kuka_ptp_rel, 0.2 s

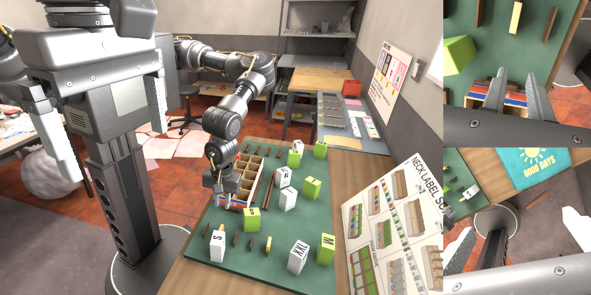R joints 148 27 -140 83 -84 50 125, 520 -362 513, 0 0 -100, 0 -100 0, 110. L joints 89 -5 -112 92 -69 -1 110, 442 -20 97, -1 0 -100, -98 -22 1, 24. Torso joints 798. Base. Camera 746 -505 648, -46 73 -51, 85 52 -1

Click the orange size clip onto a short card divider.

R: PTP_REL {A1 -0.09, A2 0.23, A3 0.22, A4 0.40, A5 0.19, A6 -0.29, A7 0.44}
L: PTP_REL {A1 -1.05, A2 -5.70, A3 -1.86, A4 -10.93, A5 1.48, A6 3.35, A7 -4.32}
SET_torso({t1 1.9})
